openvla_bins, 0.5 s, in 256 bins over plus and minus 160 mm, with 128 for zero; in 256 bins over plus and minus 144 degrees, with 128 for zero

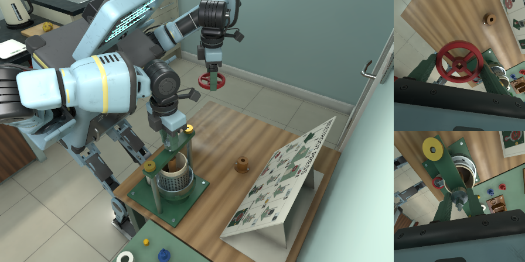R -76 31 762, 3 72 69, 66 51 -56, 31. L 49 -173 892, 2 72 69, 6 69 -72, 88. Base. Camera 1578, -3 -72 -69

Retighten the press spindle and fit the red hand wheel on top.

128 128 128 128 128 128 99 128 128 128 128 128 128 182 128 128 128
